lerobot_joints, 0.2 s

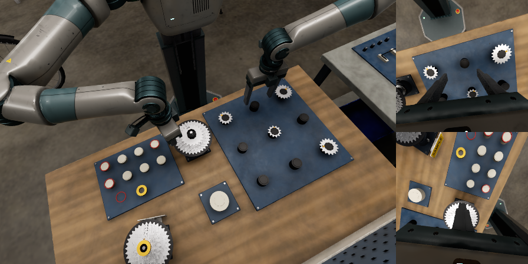R joints 86 47 -93 125 -98 86 153, 502 -208 163, 4 1 -100, -97 -25 -4, 0. L joints 97 40 -117 135 -103 70 -84, 418 172 115, 0 -1 -100, 2 100 -1, 92. Torso joints 809. Base. Camera 797 -178 799, -42 9 -90, 33 94 -6
{"right_j1.pos": 86.4, "right_j2.pos": 47.2, "right_j3.pos": -92.8, "right_j4.pos": 125.0, "right_j5.pos": -97.6, "right_j6.pos": 85.9, "right_j7.pos": 153.4, "right_grip.pos": 0, "left_j1.pos": 97.0, "left_j2.pos": 39.7, "left_j3.pos": -116.8, "left_j4.pos": 135.4, "left_j5.pos": -102.9, "left_j6.pos": 70.3, "left_j7.pos": -84.3, "left_grip.pos": 72, "t1.pos": 808.5, "forward.pos": 0.0, "left.pos": 0.0, "turn_left.pos": 0.0}

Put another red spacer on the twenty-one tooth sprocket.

{"right_j1.pos": 86.3, "right_j2.pos": 39.9, "right_j3.pos": -93.7, "right_j4.pos": 127.1, "right_j5.pos": -98.9, "right_j6.pos": 86.1, "right_j7.pos": 162.8, "right_grip.pos": 0, "left_j1.pos": 95.9, "left_j2.pos": 49.0, "left_j3.pos": -120.9, "left_j4.pos": 137.0, "left_j5.pos": -107.6, "left_j6.pos": 69.3, "left_j7.pos": -91.8, "left_grip.pos": 72, "t1.pos": 812.1, "forward.pos": 0.0, "left.pos": -0.1, "turn_left.pos": 0.0}
